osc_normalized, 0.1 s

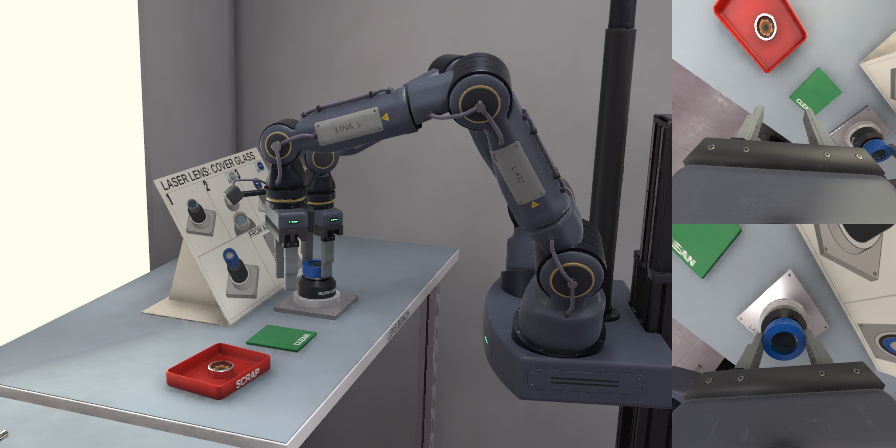R 511 1 82, 0 0 -100, 67 -74 0, 57. L 524 266 144, 0 0 -100, 39 -92 0, 58. Base. Camera 289 1562 569, 11 -96 -25, -99 -12 1

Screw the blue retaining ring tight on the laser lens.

[0.000, 0.000, 0.000, 0.000, 0.000, 0.000, -0.37, 0.000, 0.000, 0.000, 0.000, 0.000, 0.000, -0.05, 0.000, 0.000, 0.000]
